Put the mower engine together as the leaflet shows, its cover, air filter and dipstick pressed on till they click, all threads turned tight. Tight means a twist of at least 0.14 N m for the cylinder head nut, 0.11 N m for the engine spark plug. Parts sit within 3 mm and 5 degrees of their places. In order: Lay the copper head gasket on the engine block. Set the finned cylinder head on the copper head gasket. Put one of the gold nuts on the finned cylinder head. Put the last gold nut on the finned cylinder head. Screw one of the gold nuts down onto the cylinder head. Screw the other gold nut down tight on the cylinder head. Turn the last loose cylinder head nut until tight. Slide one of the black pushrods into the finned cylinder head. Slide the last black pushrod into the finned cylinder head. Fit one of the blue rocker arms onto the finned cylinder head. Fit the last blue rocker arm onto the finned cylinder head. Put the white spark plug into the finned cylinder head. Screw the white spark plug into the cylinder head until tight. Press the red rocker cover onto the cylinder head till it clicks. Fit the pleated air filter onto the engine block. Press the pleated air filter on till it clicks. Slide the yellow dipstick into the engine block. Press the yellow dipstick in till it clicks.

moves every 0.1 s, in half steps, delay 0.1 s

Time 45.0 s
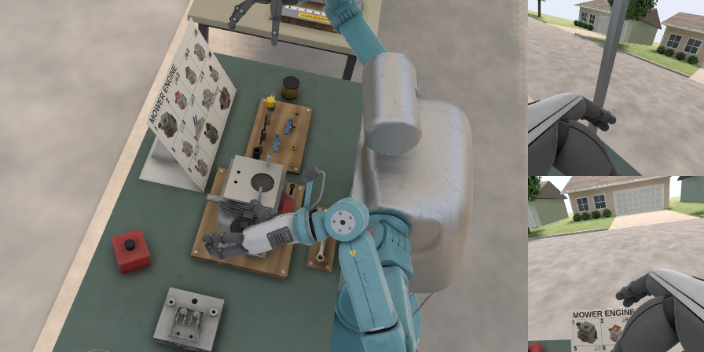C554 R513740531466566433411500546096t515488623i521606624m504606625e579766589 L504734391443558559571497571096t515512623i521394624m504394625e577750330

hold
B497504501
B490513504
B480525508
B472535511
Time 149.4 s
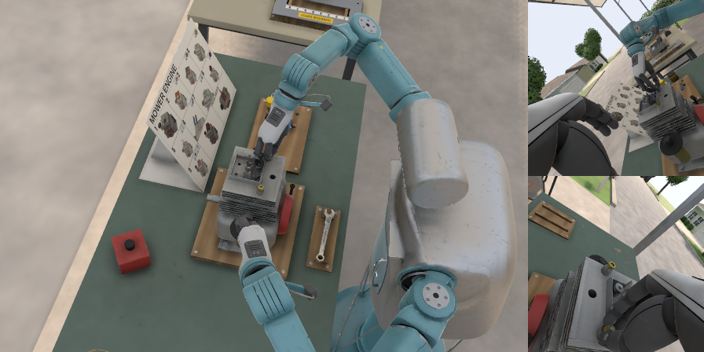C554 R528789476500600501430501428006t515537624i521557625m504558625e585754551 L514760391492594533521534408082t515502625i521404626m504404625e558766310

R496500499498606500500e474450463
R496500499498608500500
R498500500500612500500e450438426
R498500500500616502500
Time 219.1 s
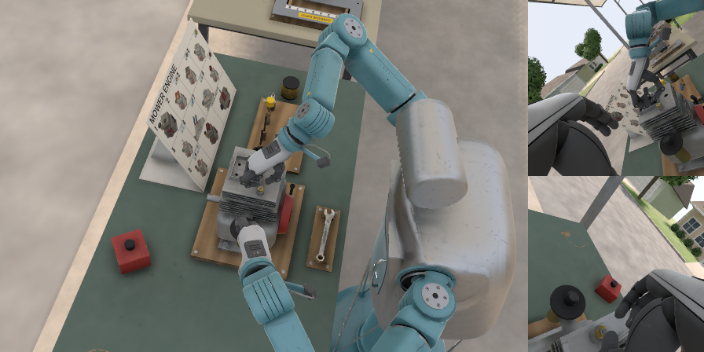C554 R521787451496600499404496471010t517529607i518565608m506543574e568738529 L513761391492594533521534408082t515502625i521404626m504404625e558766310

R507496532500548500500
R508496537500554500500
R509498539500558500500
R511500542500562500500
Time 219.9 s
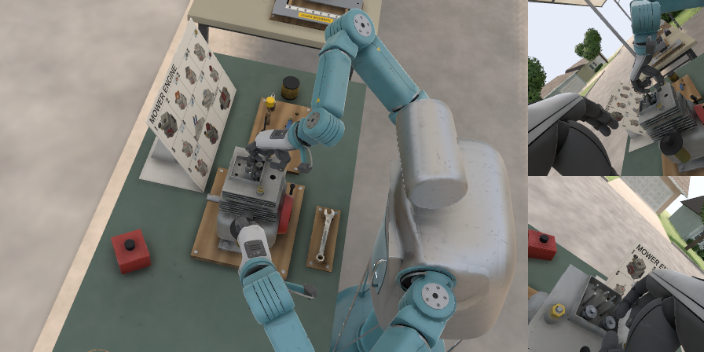C554 R525786466496600502413496549010t517529607i518565608m506543574e570729522 L514761391492594533521534408082t515502625i521404626m504404625e558766310

R509506533500550500500
R508506529500544500500e502486482
R505506524502536500500e507478479
R504504517502526500500e506484485
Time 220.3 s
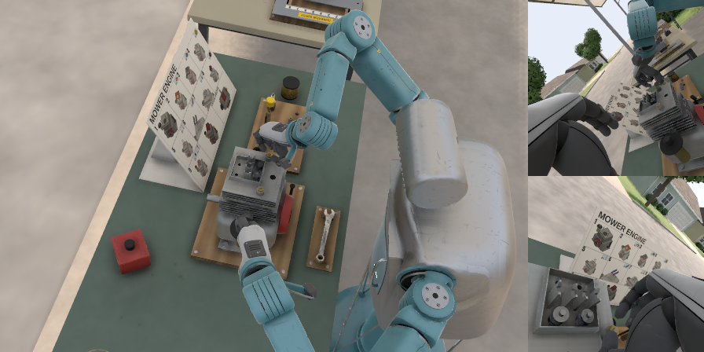C554 R527788474497600503438496578010t517529607i518565608m506543574e570727519 L513761391492594533521534408082t515502625i521404626m504404625e558766310

R504502511500518500500
R501502506500510500500
hold
hold
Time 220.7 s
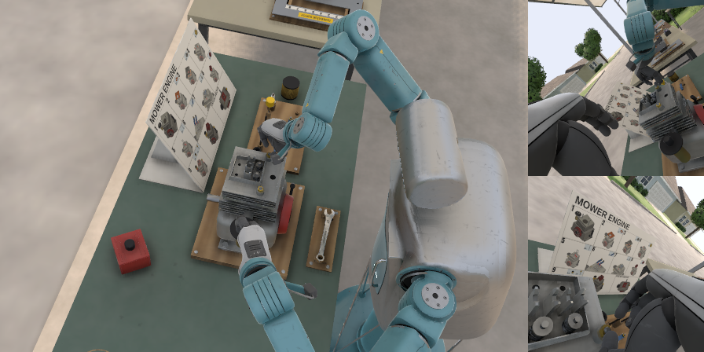C554 R528788477497600504450495587010t517529607i518565608m506543574e571725517 L513761391492594533521534408082t515502625i521404626m504404625e558767310

hold
R500504500500492500500
R500506500500484500500
R500508500500476500500
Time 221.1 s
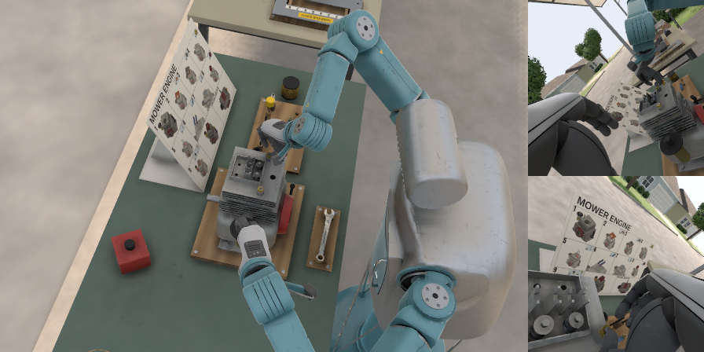C554 R528789477497600504447495585010t517529607i518565608m506543574e571725518 L513761391492594533521534408082t515502625i521404626m504404625e558766310

R500510500500470500500
R500510500500468500500
R500510502500470500500
R500508502500474500500
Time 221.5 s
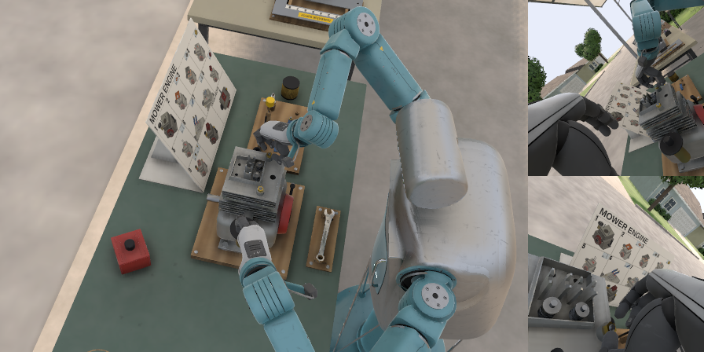C554 R527791477497600503430495571010t517529607i518565608m506543574e572727523 L514761391492594533521534408082t515502625i521404626m504404625e558767310

R500506500500478500500
R500504500500484500500
R502504500500490500500
R500504500500494500500
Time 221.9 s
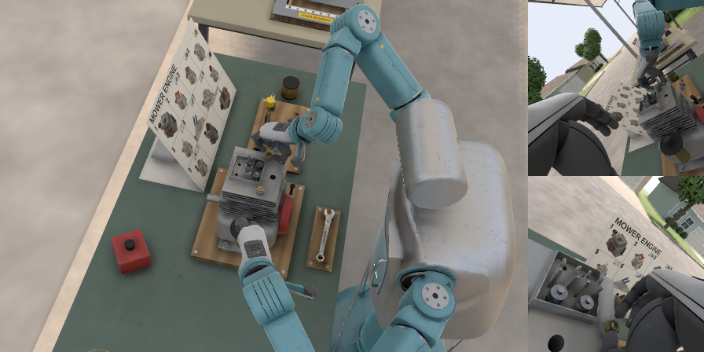C554 R528792477496600503420495560010t517529607i518565608m506543574e574729527 L514761391492594533521534408082t515502625i521404626m504404625e558767310

hold
R500500500
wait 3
Rt500505500i500495500
R498500500
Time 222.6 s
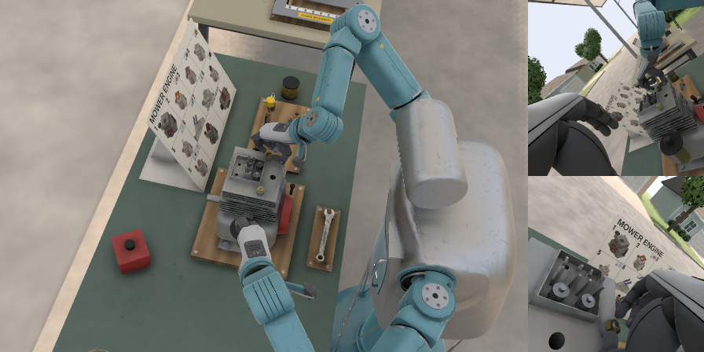C554 R528792477496600503419495559010t517529607i518565608m506543574e574729528 L514761391492594533521534408082t515502625i521404626m504404625e558766310

Ri500495500
R500500500498502500500i500495500
R500500500498506500500t500497500i500495500
R500500500500510500500i501495500
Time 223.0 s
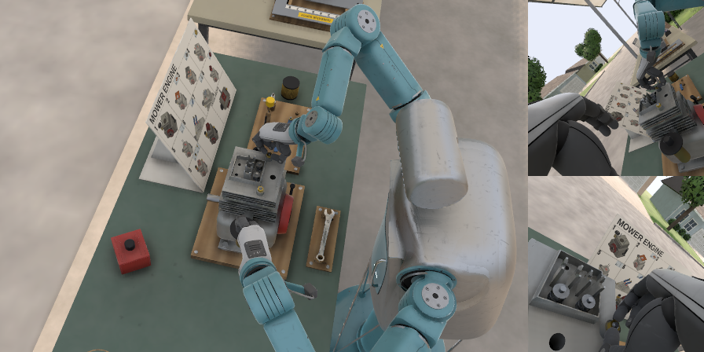C554 R527792477496600502420496560003t517533607i518559608m506543574e574729528 L514761391492594533521534408082t515502625i521404626m504404625e558766310

R500500500502520500500t501502498i501497498e493488478
R500500500500532500500t501511494i502490493m500500498
R502500499500546500500t502518490i503485489m501500497
R502500499500558500500t502518490i504483488
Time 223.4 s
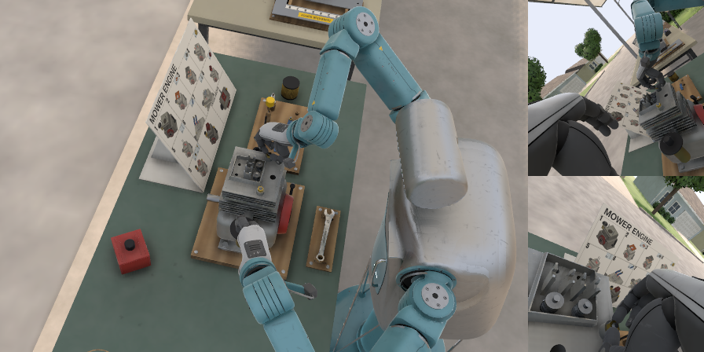C554 R527792477497600503433496574002t518533606i518557608m506543573e572728524 L514761391492594533521534408082t515502625i521404626m504404625e558767310

R501500496500564500500t502519490i504481488m500500497e482480436
R501500496500564500500i504481487m500500497e490474436
R500500498500552500500m500500497
R500502498500536500500m500500497e496490466
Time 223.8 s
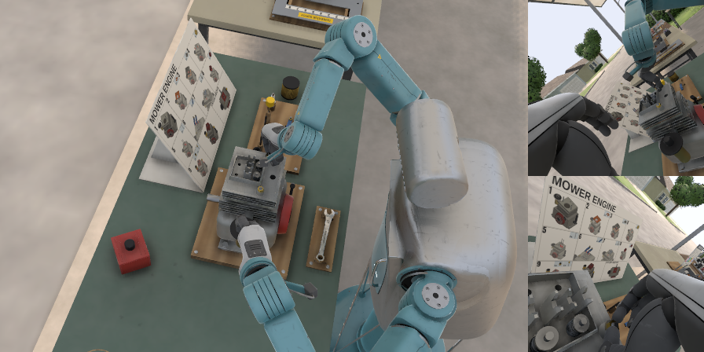C554 R528792477499600504472496596001t518534606i519557609m506543569e569724512 L514760391492594533521534408082t515502625i521404626m504404625e558766310

R500502498500518500500
R499500498500506500500m500500497
hold
hold
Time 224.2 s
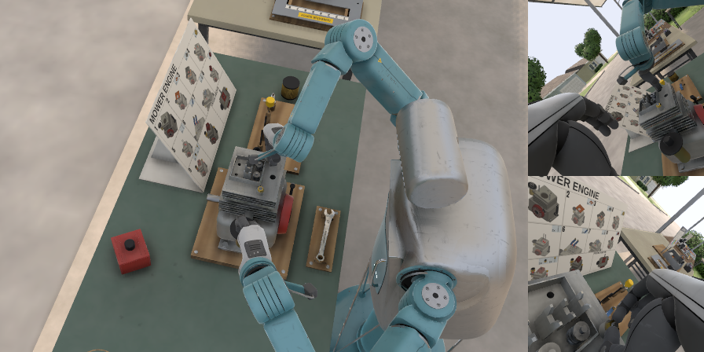C554 R528792477499600504485496599001t518534606i519557609m507543566e568723508 L514761391492594533521534408082t515502625i521404626m504404625e558766310

Rm500501498
hold
hold
hold
hold
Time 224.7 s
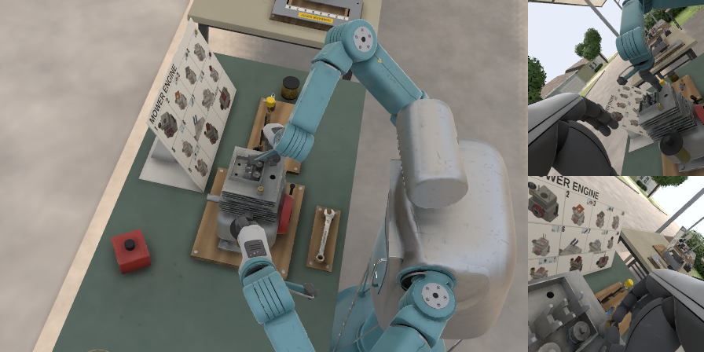C554 R528792476499600504485496599001t518534606i519558609m507544563e568723507 L514761391492594533521534408082t515502625i521404626m504404625e558766310

hold
R498502500500498500500t501511494i502488493
R498500500500496500500t500501500i500499500
R500500500500486500500t500499500i500501500
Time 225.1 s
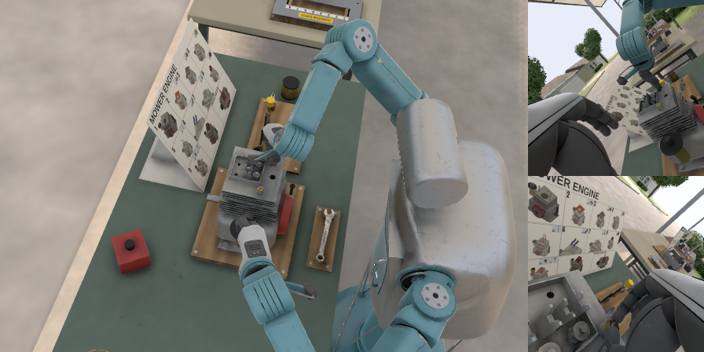C554 R528792477499600504484496599002t518534606i518558609m507544563e568723508 L514761391492594533521534408082t515502625i521404626m504404625e558766310

R498500500500472500500t500498500i500502500
R498498501500442500500t500497500i500502500
R500496502500412500500t500497501i500503500e535498568
R500498502500398500500t500496500i500506499m500499504
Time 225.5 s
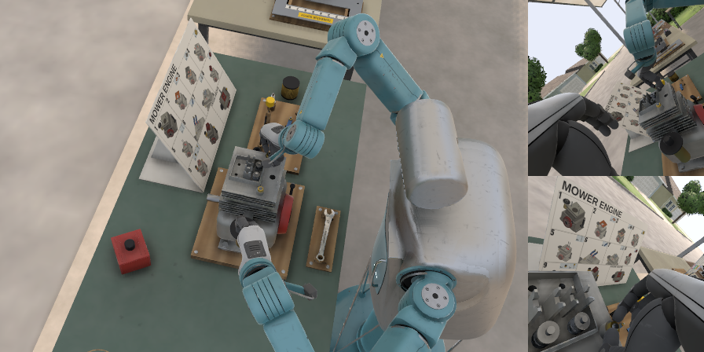C554 R527792476498600504454496588005t518532607i518560609m507544563e570723512 L513761391492594533521534409082t515502625i521404626m504404625e558766310

R500500500500400500500t500498500m500500506
R498504500500418500500i499503499m500500506e537526579
R498504501500440500500m500500506
R500502500500468500500m500500505
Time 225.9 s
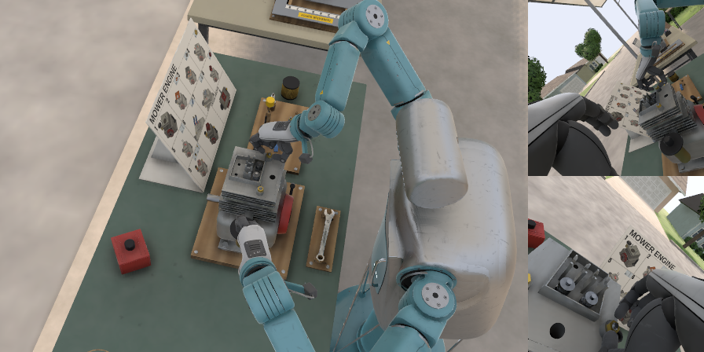C554 R527792477496600502409495540010t518529607i518565608m507544569e578726530 L514760391492594533521534409082t515502625i521404626m504404625e558766310

hold
R500500500
Rm500500501
R500500500500500500500
hold
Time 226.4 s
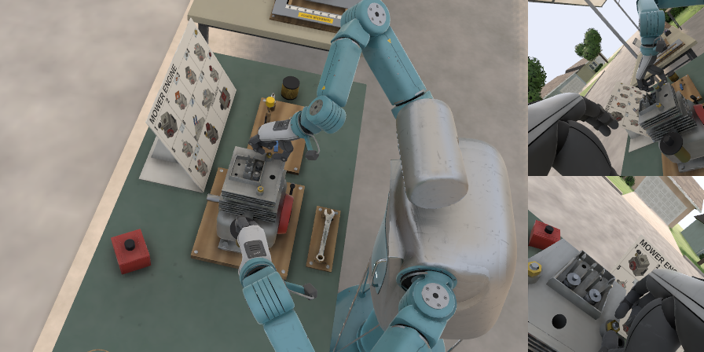C554 R527792477496600502405495532010t518529607i517565608m507544574e581728534 L514761391492594533521534408082t515502625i521404626m504404625e558766310

Rt500505500i501495500
hold
Ri501495500
R500500500500502500500i500495500
R500500502500504500500t500497499i500495500
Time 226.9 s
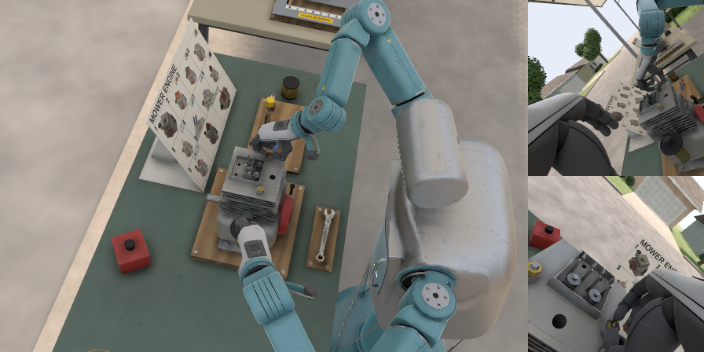C554 R527792477496600502405495532004t518533607i518560608m507544574e581728534 L514761391492594533521534408082t515502625i521404626m504404625e558766310

R500500502500506500500i500497500
R500500500500514500500t500506496i501494496m500500499
R502500499500526500500t502514494i503488492m500500497
R502500499500540500500t502519491i504484488
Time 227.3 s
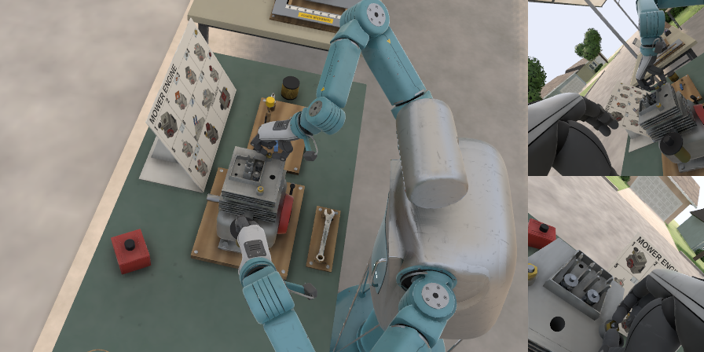C554 R527792477496600502407495537003t518532606i518557608m507544574e580728533 L513761391492594533521534408082t515502625i521404626m504404625e558766310

R500500498500554500500t502517491i504483488m500500497e476478445
R500500498500562500500t502518490i504481487m500500497
R500502498500566500500m500500497
R500502500500558500500m500500497
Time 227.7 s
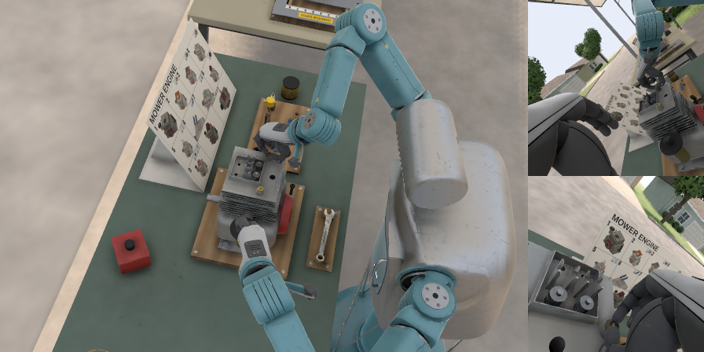C554 R528792477497600503427496569001t518534606i518558609m507544570e575724522 L514761391492594533521534408082t515502625i521404626m504404625e558767310

R500502500500544500500
R500502500500528500500i504480486m500500497
R498502500500512500500e497494485
Rt502518489m500500497
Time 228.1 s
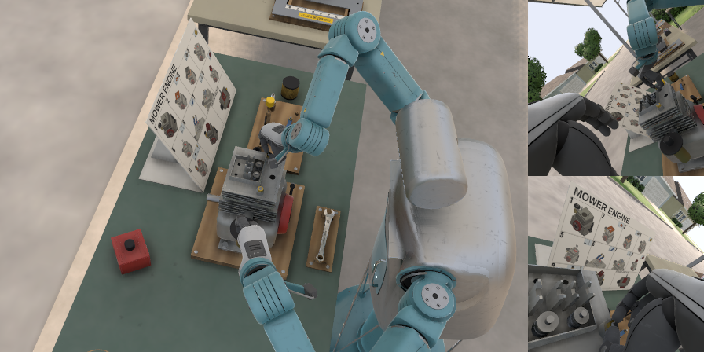C554 R528792477498600504454496589001t518534606i519558609m507544567e571723514 L514761391492594533521534408082t515502625i521404626m504404625e558767310

hold
hold
R500502500500512500500m500501499
R500502500500528500500
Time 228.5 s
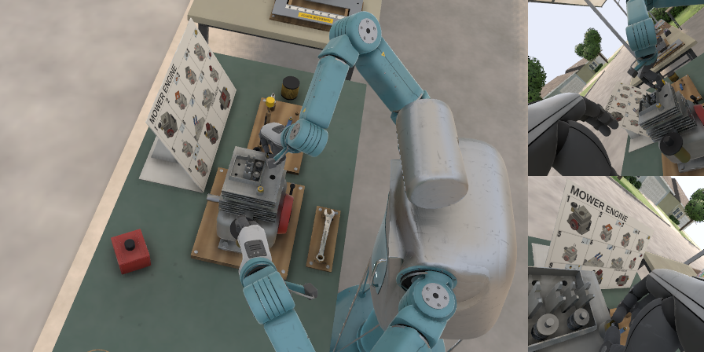C554 R528792477498600504455496589001t518534606i518558609m507544564e571722514 L514761391492594533521534408082t515502625i521404626m504404625e558766310

R500502498500542500500
R500502498500550500500
R500502498500554500500
R500502498500554500500
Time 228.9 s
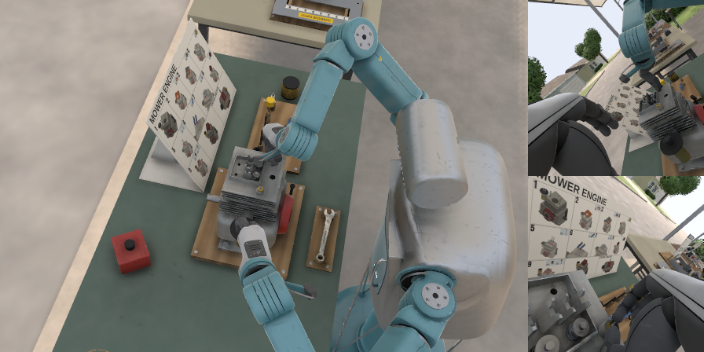C554 R528792476499600504482496598002t517534606i518558609m507545563e568723508 L514761391492594533521534408082t515502625i521404626m504404625e558766310

R500502498500546500500
R500502498500532500500
R500502498500516500500
hold
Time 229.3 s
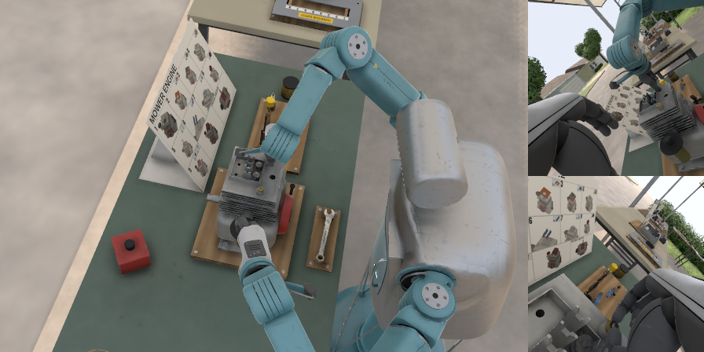C554 R528792476500600505515496599002t515534606i518558609m507545563e565725504 L514761391492594533521534408082t515502625i521404626m504404625e558766310

hold
Rt503510495i502489493
R500502500498498500500t501500500i500499500
R500502500499490498500t500499500i500501500
R500500500500476498500t500498500i500502500
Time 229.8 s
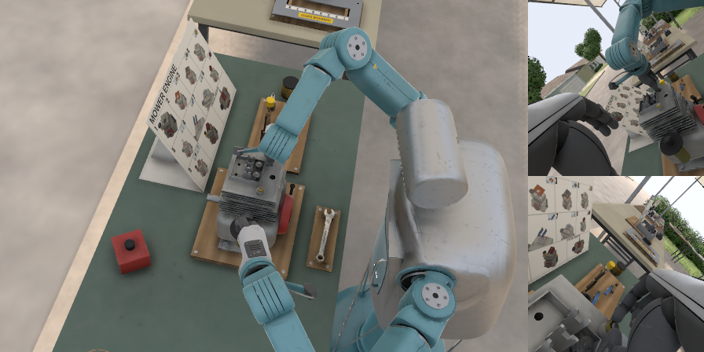C554 R528792476500600504516496599002t515534606i518558609m507545563e565725504 L514761391492594533521534408082t515502625i521404626m504404625e558766310

R500500502500444500500t500497500i500503500e521484524
R500498502500416500500t500496500i500503500
R501496502500404500500t501496500i499506499m500499504
R500498502500400500500t502498500i499504499m500499507
